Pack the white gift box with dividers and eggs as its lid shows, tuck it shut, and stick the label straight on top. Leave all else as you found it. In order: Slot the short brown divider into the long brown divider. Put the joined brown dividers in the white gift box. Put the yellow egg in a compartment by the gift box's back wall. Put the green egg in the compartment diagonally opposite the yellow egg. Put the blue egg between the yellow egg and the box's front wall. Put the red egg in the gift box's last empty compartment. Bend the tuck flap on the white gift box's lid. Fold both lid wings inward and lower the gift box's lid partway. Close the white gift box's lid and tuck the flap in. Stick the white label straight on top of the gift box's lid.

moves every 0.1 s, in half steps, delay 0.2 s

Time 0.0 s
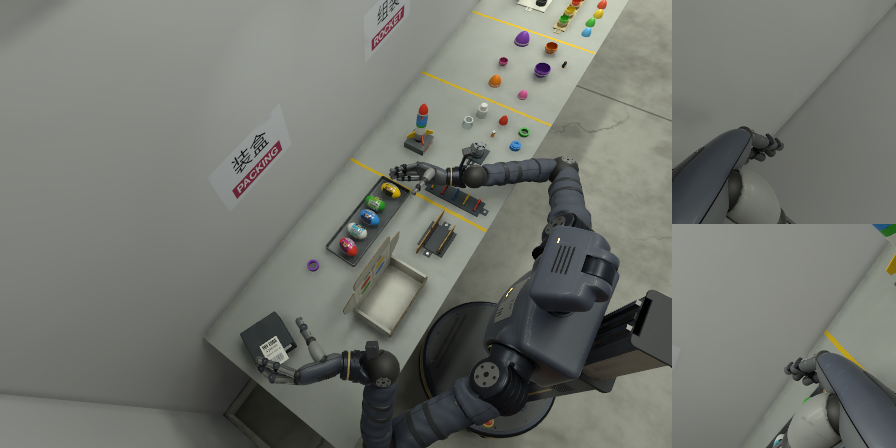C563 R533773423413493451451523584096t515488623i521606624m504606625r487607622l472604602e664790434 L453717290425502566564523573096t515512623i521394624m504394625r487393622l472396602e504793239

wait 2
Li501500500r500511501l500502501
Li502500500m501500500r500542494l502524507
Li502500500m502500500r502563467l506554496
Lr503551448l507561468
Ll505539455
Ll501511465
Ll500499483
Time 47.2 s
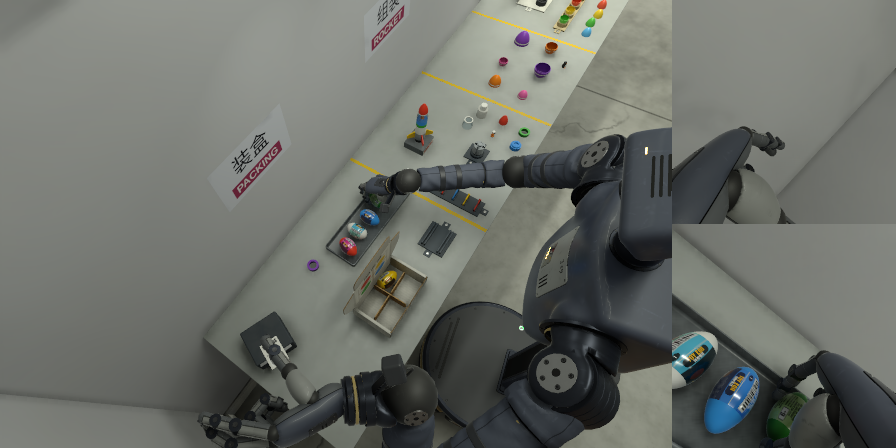C563 R510800420500600500419500558054t515509624i524561626m506594625r490540566l479539559e611749409 L458637263415502552551523583096t515512623i523394624m506394625r490460566l478461560e516714220

Ri500494500
Rt500501500i500495500
Rt500506500i499497499m500497500
Rt500504500i500497499
Rt500506500m500495500
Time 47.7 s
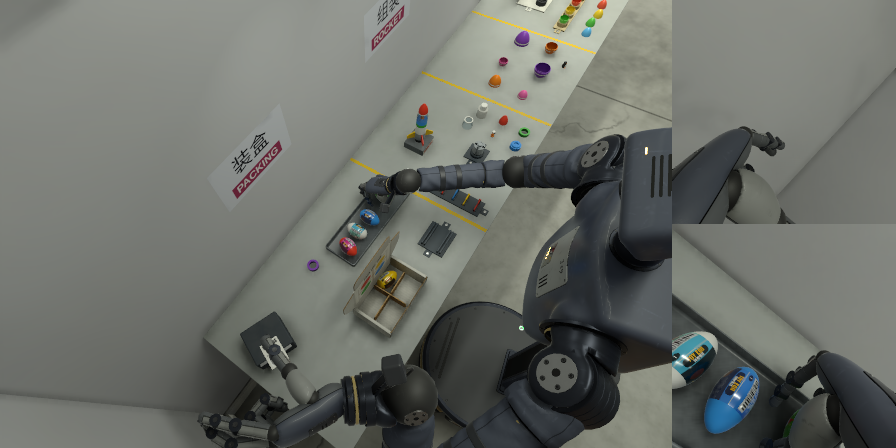C563 R510800420500600500419500558049t515509624i524552626m506594625r490540566l479539559e611749409 L458637263415502552551523583096t515512623i523394624m506394625r490460566l478461560e516714220

Rt500506500i500499500m500495500
Rt500506500m500495500
Rt500506500m500495500
Rt500506500m500495500
Rt500505500m500495500
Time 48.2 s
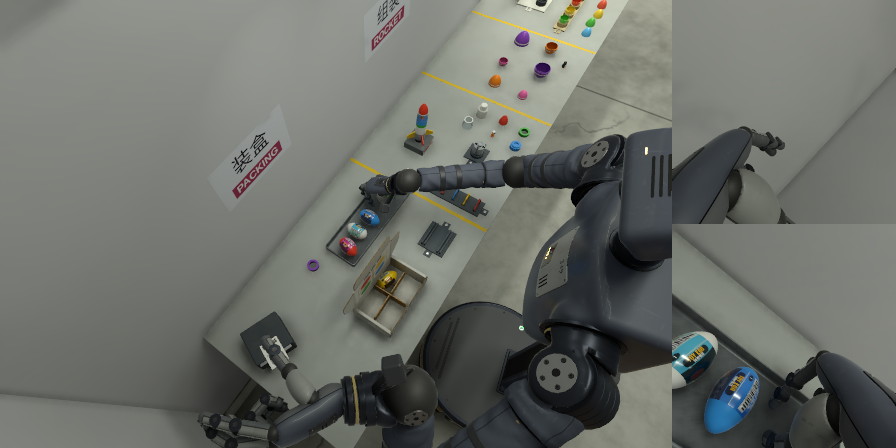C563 R510800420500600500419500558036t515518625i524550625m506587625r490540566l479539559e611749409 L458637263415502552551523583096t515512623i523394624m506394625r490460566l478461560e516714220

Rt500505500m500495500
Rt500505500m500495500
Rt499505500m500495500
Rt499505500m500495500
Rt500505500m500495500
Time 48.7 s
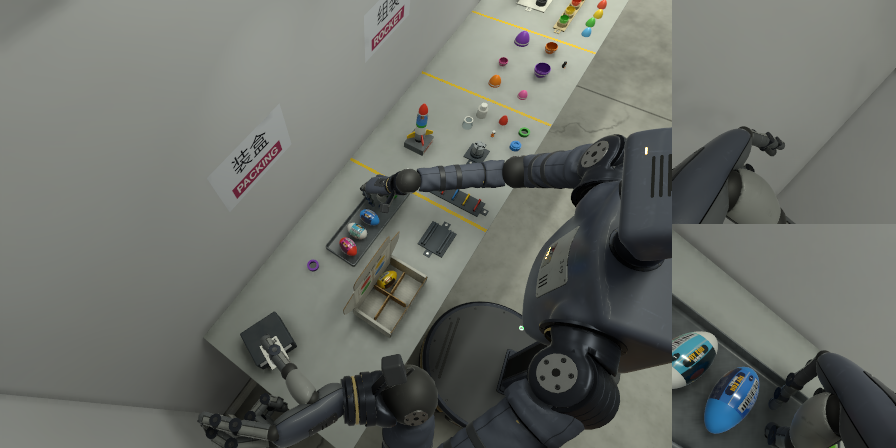C563 R510800420500600500419500558024t516526625i524550625m506579625r490540566l479539559e611749409 L458637263415502552551523583096t515512623i523394624m506394625r490460566l478461560e516714220

Rt500505500m500495500
Rt500505500m500495500
Rt500505500m500495500
Rt500505500m500495500
Rt500505500m500495500
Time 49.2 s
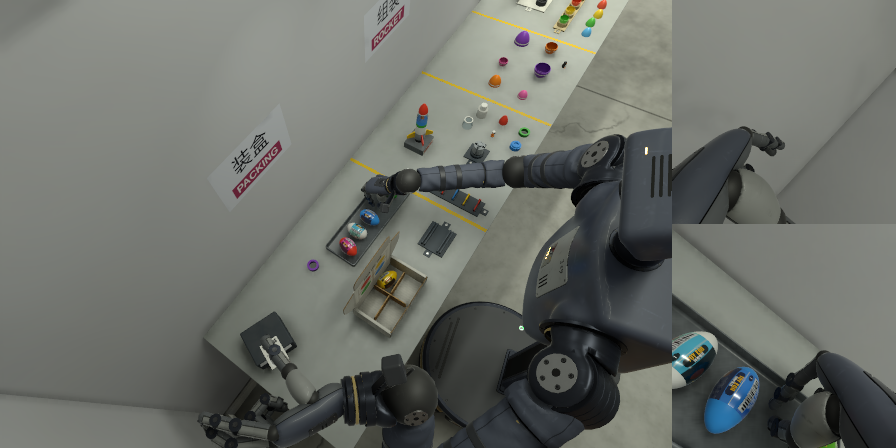C563 R510800420500600500419500558013t515533625i524550625m506571625r490540566l479539559e611749409 L458637263415502552551523583096t515512623i523394624m506394625r490460566l478461560e516714220

Rt500505500m500495500
Rt500505500m500495500
Rt500505500m500495500
Rm500495500
R500498502m501495500e500496508
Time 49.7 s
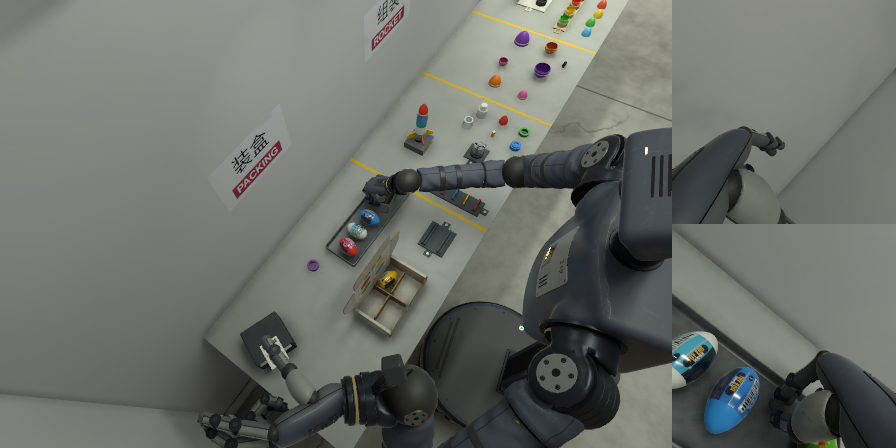C563 R510800420500600500419500558002t515540625i524551625m506564625r490540566l479539559e611749409 L458637263415502552551523583096t515512623i523394624m506394625r490460566l478461560e516714220

R500486502m501495500
R500472502m500495500
R500460500500498500500m500495500
R502448500500496500500m500495500
R502422500501490504500t500503499m500499500
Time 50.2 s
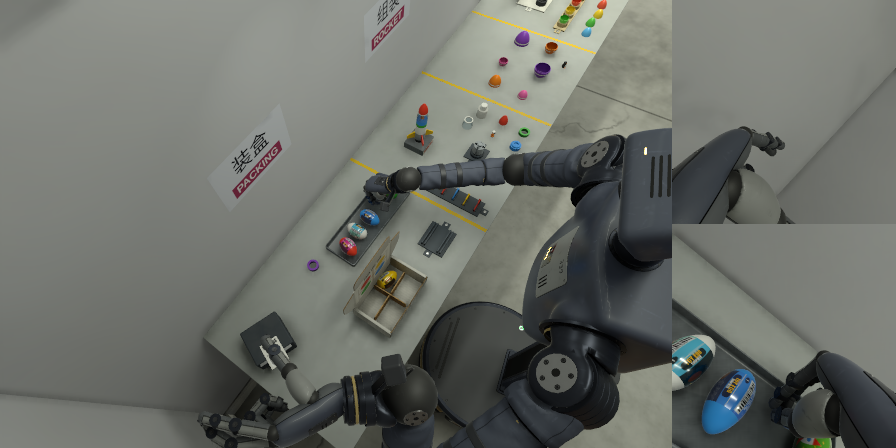C563 R510796420500600500418500558000t515542625i524551626m506556625r490540566l479539559e611747411 L458637263415502552551523583096t515512623i523394624m506394625r490460566l478461560e516714220

R507404496501484506500t501508497i499496499m500498498r500500499l500500499
R534410479502478508500t500506498i499497499m500499499r500500497l500500497
R565428458504476507500
R588460441504472507500r500500497e594482530
R598484431502470510500r500501498l500501498e609478523
